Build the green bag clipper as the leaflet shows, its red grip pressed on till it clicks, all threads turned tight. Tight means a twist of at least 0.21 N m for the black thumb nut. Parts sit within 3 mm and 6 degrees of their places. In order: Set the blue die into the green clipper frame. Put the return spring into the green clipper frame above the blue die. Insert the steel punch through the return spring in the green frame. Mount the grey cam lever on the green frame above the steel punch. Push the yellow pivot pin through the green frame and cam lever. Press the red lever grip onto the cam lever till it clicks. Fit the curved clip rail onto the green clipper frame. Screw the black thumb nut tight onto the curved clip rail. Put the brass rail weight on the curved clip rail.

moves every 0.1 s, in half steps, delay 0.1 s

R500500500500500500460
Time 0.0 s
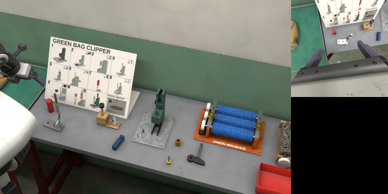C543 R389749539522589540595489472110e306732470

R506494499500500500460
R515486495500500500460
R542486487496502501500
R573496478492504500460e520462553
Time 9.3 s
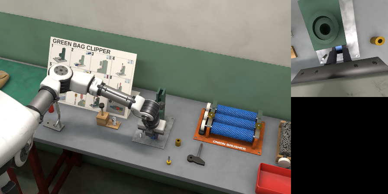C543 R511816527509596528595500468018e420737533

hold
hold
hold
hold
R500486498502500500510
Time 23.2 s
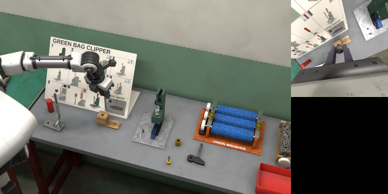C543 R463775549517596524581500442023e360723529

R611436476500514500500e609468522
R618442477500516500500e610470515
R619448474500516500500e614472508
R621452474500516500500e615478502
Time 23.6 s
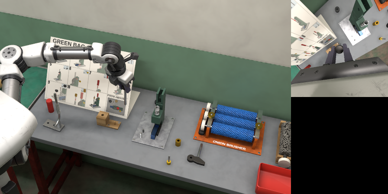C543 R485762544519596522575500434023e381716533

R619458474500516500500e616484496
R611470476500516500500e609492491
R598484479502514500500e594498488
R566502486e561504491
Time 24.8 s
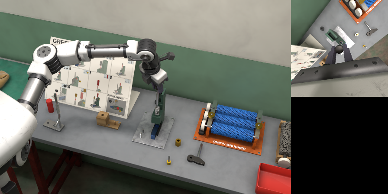C543 R515757538520596518564501423023e413713531

R498534500
R498536500
R498546500
R500556502
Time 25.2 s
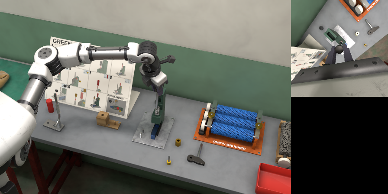C543 R515760537520596518563502422023e414715532

R500558502
R500518502
hold
hold
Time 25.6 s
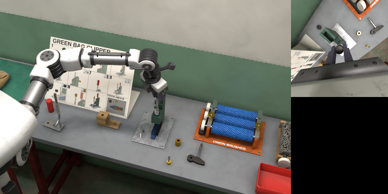C543 R515768538519597517563502422022e414720533

hold
hold
hold
R500502498
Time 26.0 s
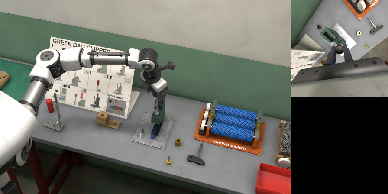C543 R515768538519597517563502422022e414720533

R500506500
R500510500
R500512500498500502500
R500514500e500502500
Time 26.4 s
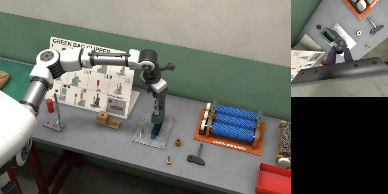C543 R515770538519597517563501422022e414720533

R500512500e502500500
R498506500e498500500
Re498502500
hold
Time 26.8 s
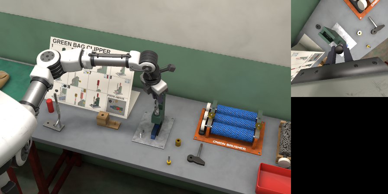C543 R515771538518597517563502422022e414720533

hold
R500514500
R500522500
R500536500
R500552502
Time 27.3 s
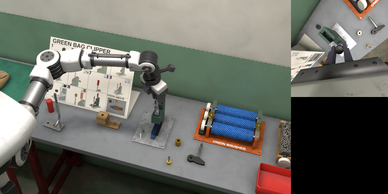C543 R515771538519597517563502422023e414720533

R498566502e497526505
R497570505e497528505
R497568503e499528504
R497560503e498522502
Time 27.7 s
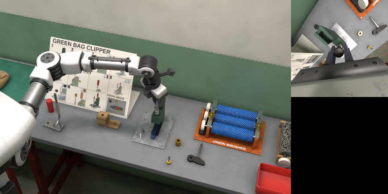C543 R515777537519597517563501422024e414723533

R498546502e502516502
hold
hold
hold
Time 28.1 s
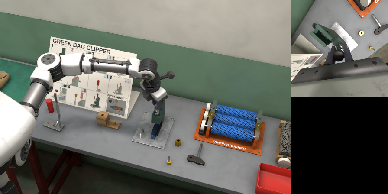C543 R515780538519597517563502422023e414724534

R498526502498500502500
R498522502
R498514502
R498508502
R500502502
R500496502
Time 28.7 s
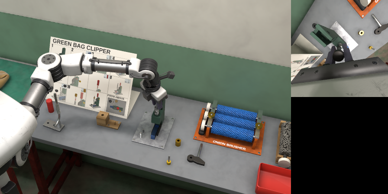C543 R515780538518597516562501422023e414724534

R503492503
R503490503
hold
hold
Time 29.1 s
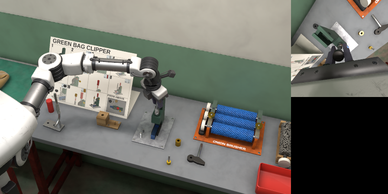C543 R516778538518597516563502422023e414724533

hold
R500502500
R500506498
R500512498
R500514500
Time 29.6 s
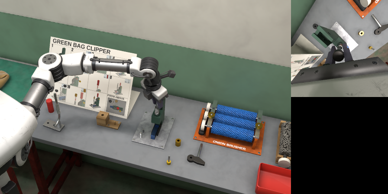C543 R516779538518597516563502422023e415724533

R500512500
R500512500
R500514500
R500514500
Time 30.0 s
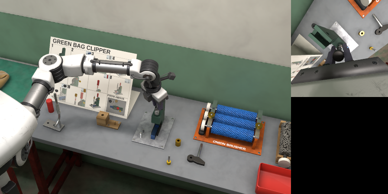C543 R516782538518597516563502422023e415726534

R500512500
R498512500
R498512500
R498512500
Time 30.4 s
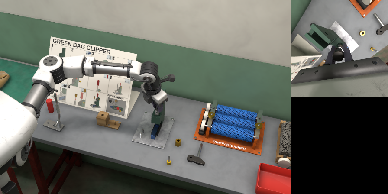C543 R516784538518597516562501422023e415727534

R500512500e502500500
R500512500e502500500
R500512500
R498512500
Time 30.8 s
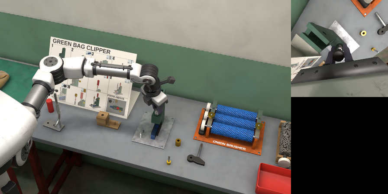C543 R516787538518597516563502422023e415728534

R498512500
R498512500
R500512500
R500510500
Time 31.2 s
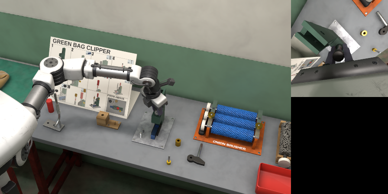C543 R516789538518597516563501422023e414729534

R500508500
R498508500
hold
R500500500
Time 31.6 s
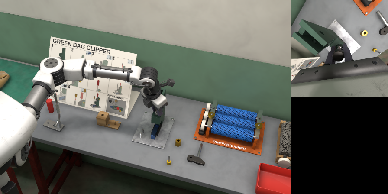C543 R516790538518597516563501422023e414730534

hold
hold
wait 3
R498500500500500500511
hold
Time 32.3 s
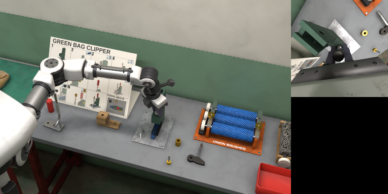C543 R516790538518597516563502422023e415730534

hold
hold
hold
hold
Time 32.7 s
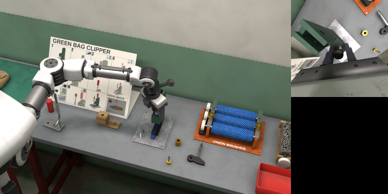C543 R515790538518597516563501422034e414730534

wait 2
R500488498
R495474495500500500497
R492452491
R489436488
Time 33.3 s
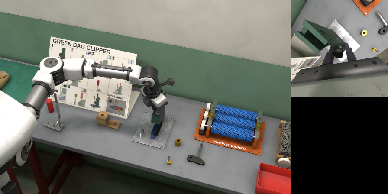C543 R515788537518597516563502422034e414729534

R496428480500498500500e499458494
R510436471497492503500
R544470456493482506500
R575510441487472507500
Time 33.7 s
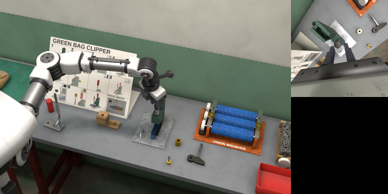C543 R514775534517597516564501423031e414722533

R594546435486468509500e620524460
R597560436488466509500e620526450
R594568441488466509500
R592576443487466507500
